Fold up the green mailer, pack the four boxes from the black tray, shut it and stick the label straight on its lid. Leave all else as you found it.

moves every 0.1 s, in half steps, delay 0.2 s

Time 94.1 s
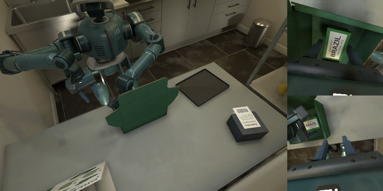C550 R434645372523597492412518456041e349607394 L473678373500600500455500589070e509621438

L501438502
L505420504
L522414521
L543424543e553450536
L564444565
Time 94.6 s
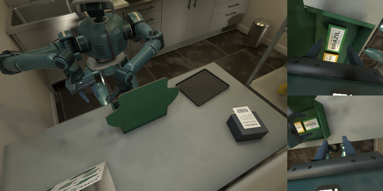C550 R434645372523597492412518456041e349607394 L474664373500600500455500589070e510613441

L573464578
L580474583
L581476585
L581476585
L580476583
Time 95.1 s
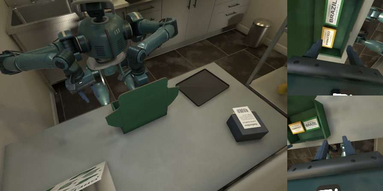C550 R434645372523597492412518456041e349607394 L491652392500600499455501589070e533606457

L580476583
L576478578
L548486549e530498552
Le508494521
L500500500
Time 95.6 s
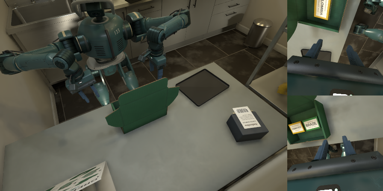C550 R435645372523597492412518456041e349607394 L511646413500600499455501589070e548606477

hold
R502496499500494500500 L504496495501500502497
R512486489494466499500 L518472470497500510500
R521474478492436499500 L534446444492500520497
R527466473492420499500 L542434428490500524500
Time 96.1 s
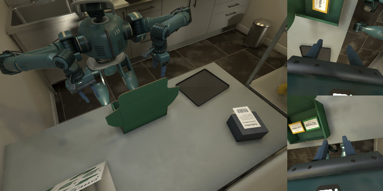C550 R435644372524597493414518452041e350607393 L513645413499600500456499590067e548605477

R527464473490418497500 L544438424490500524497
R526466474489420498500 L540448419492500520500
R524468475489424498500e543490488 L539462418493500515497
R519476479492438499500 L530482429496500508500
R513482483494454499500 L520496446498500504497
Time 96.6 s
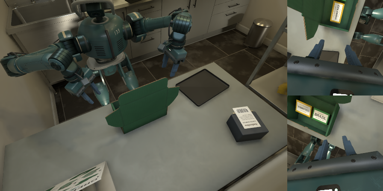C550 R442636365527596503466512407041e361606389 L523629394478597493456497590058e539604465

R511486487496466498500 L514504458
R511486487496468498500 L512506459499500498497
R511488487496470501500 L512506459
R520486476494458499500 L509506469499500498497
R533478457492438499500
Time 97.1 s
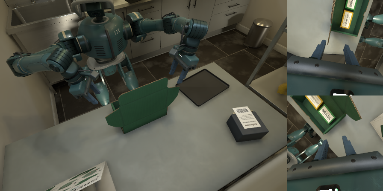C550 R445631361526596509504508400041e368605388 L528628380475597491456497590052e524603451

R540480446492440499500 L503500498500498500497
R541492448494464499500
R534504448497486500500 L500500500500500500497
R531506448
R526504461498498501500 L500500500500500500497
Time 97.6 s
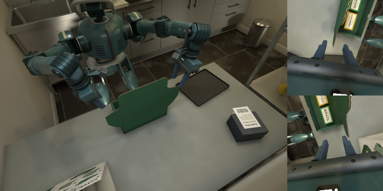C550 R455628348522596514543503410041e390604388 L529629378476597491456497590043e519604448

R515502479
hold
R499500498499500498500 L500500500
hold
hold
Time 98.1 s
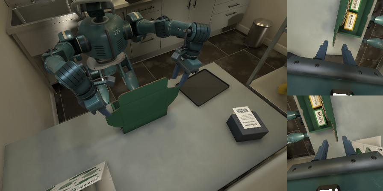C550 R458629343522597514544503410041e402604390 L529629378476597491456497590040e519604448

hold
R506524505 L494526499
R513550511 L487550499
R515558511 L487558499500500500500
R511548509 L486548498
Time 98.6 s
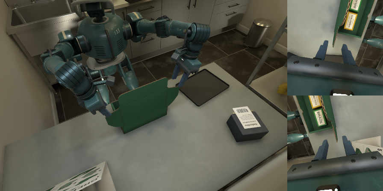C550 R459634344522597513544502410041e398606388 L528634378476597491456497590040e525606451

R507536507500500500500 L489536498
R505530504 L493528497
R506518501 L496516498
hold
R500500500
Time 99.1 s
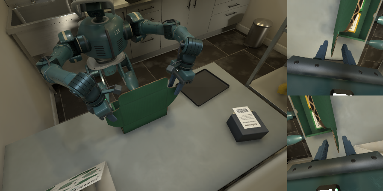C550 R462643346522597514544502410041e394611386 L526643377476597491456497590040e531611453

R500500500500500500460 L500500500500500500460
hold
hold
hold
hold
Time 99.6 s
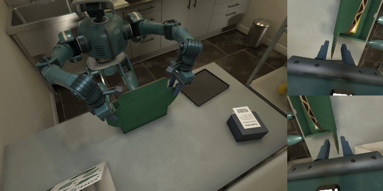C550 R462643346522597513544502410023e394611386 L526643377476597491456497590026e531611454

hold
hold
hold
hold
hold
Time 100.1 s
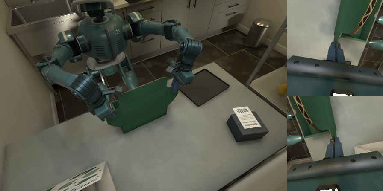C550 R462643346522597513544502410002e394611386 L526643377476597491456497590002e531611454

hold
hold
R498500501
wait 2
R497500510500522500500 L497500507499476498500
R494500516498546501500 L493500515497452500500
R495500521497556500500e443488499 L490500517496442498500
R495500521496558498500 L487500517494442499500
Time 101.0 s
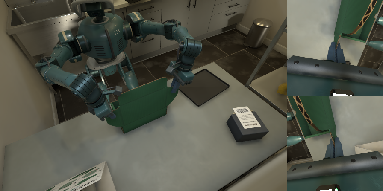C550 R461643347524597509530501404002e389611385 L525643378479597486442499581002e536610458

R496502522496558498500 L486500515494442499500e530484545
R499502523495558496500 L484502516492442499500
R501502522495558496500 L483502514492442499500
R502502523494558495500 L482502513490442500500
R502504523495558494500 L481502511490442500500
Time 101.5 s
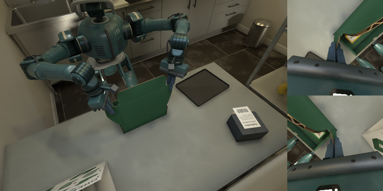C550 R460643353528596490478496402002e376607386 L521644382492596472409504541002e543607469

R505504524494558492500 L481504511488442501500
R506504523494558492500 L480504510487442502500
R506504523495558489500 L479504508487444502500
R507506520495558489500e507476510 L477504506487444502500
R508504519495556486500 L479506505485444503500
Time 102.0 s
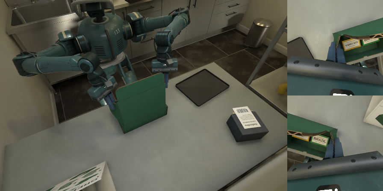C550 R461644358526593472436495423002e373604388 L517645385507593463400505495002e544603473

R510506517495556486500 L480506502484442504500e483476493
R508506519491552484500 L481508504481448504500
R500514524480534482500 L482514513472466495500
R491522529466512480500 L484524526462488485500
R485528531459500480500 L486530532458502479500
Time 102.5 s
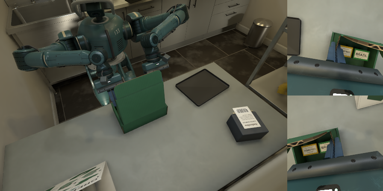C550 R462647364521585451407502464002e375599390 L511647387526585454415497447002e542598472

R484532529457494484500 L486534532460506475500
R486534525457492484500 L490536527461506474500
R488534521459494488500 L490536524464508477500
R493522515474496491500e511510495 L493522515478504486500e500514490
L496510505492502496500e495502494
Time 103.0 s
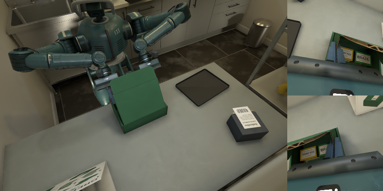C550 R459654371535558427409503459002e370603389 L508654394538558428412497452002e546602476

hold
hold
R503498500500500500518
hold
hold
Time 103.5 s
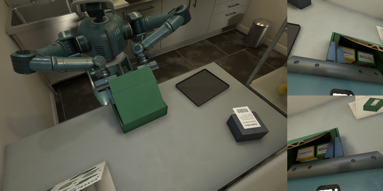C550 R458656372537552423409502458002e371603388 L508656396539551424412497453002e545602475

R499500498501500502500
R497496502501496502500
R485468523501470502500
R470442541502444499500e360502542 L499500498500500500500
R455446523503440498500e334518560
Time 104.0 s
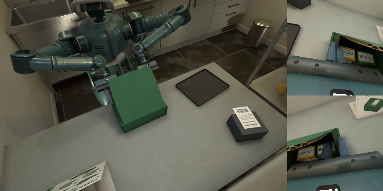C550 R457653374543553427413502450020e365602390 L508656395539551423411497454002e545602475

R447470491508448497500e346546567
R447484474512456496530e372560565
R452484475529470489500e416556551
R467482482550486484500e451548528
R477482489563498482500e475540510
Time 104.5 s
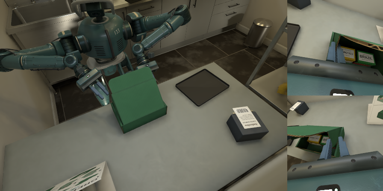C550 R445645374570555454440509420030e330613405 L507656395539551424412498453002e545602475

R484486494569504483500
R492486499573508485500
R496484501573512485500
R498484504573512485500
R499486506573514485500
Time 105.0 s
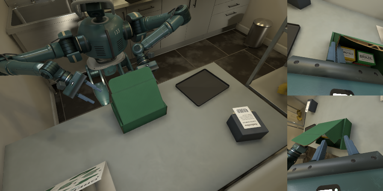C550 R440640371580560490445565448050e327619406 L507656395539552424411498454002e545602475

R504484509571514486500
R509484513571512486500
R513484518573512485500
R516484523571512486500 L502502499
R523484525571514486500
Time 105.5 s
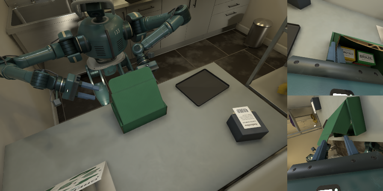C550 R442636374587546516453588506050e329621403 L507656395539552424412498453002e545602475

R528484529570514484500e500506497
R545492532564512486500e512502489
R563498533552510490500
R567504528533506494500
R557506521512502496460
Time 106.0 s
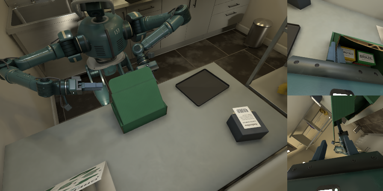C550 R450633381594524526465574557050e332622401 L507656395539551424412498453002e545602475

R535506512502500499460
R514504505500500500460
R500500500500500500463
hold
hold
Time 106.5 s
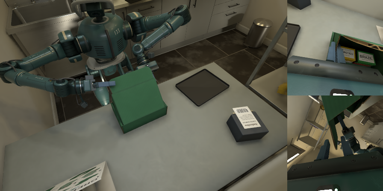C550 R460634385594519527468569565023e337622397 L507656395539551423412498453002e545602475

hold
hold
hold
hold
L500500500501500502518
hold
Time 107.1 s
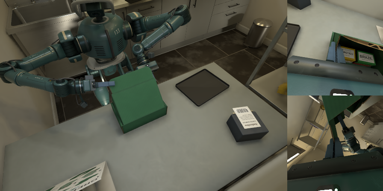C550 R460634384594519527468569565002e337622397 L507656395539551423411498454002e545602475

hold
hold
L499490508500508500500
L493460535500536500500
L494440553502558499500
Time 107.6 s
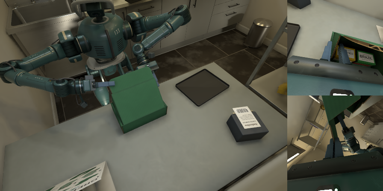C550 R460634384594519527468569565002e337622397 L507656395538552424411497454020e546602476

L519450550503560500500e554522668
L545472532504552502500e535530655
L557482518504542505540
L556480499514526512540e507522561
L548478481530510518540e500500497
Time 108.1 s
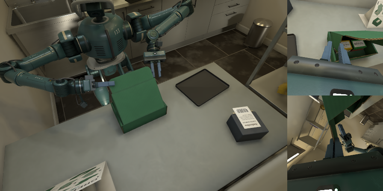C550 R460634385594519527468569565002e337622397 L512646406501554416400497497020e557607514

R500502500500500500500 L541478468540500521540e497488458
R497510507493500497500 L531486453549492527540
R492522516485500493500 L519492434558484532540
R485546531471500487500 L491504415557482531534
R480566541459500480500 L468522405550484528500
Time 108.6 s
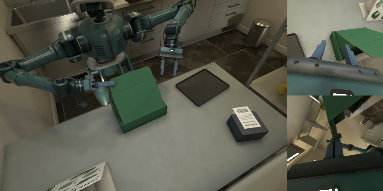C550 R459635386595518526469572562002e335623398 L524641398485576437403477496060e555603500

R480570537459500480500 L452536402541486522500
R484562526467500485500 L446542404534488517500
R488554518471500487500 L446540411527490513500
R492548516475500489500 L450538417524490512500
R493550515472500488500 L456542428520490510500
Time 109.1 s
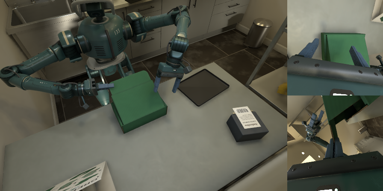C550 R455650395597510521484593534002e328636403 L512649372471591470412463471089e537604462

R492562513468498486500 L461554439517492510500
R492570513464498484500 L468564452515494507500
R494560509469500488500 L477580475511496505500
R496542505479500491500 L486594498
R500518503481500494500 L494580516
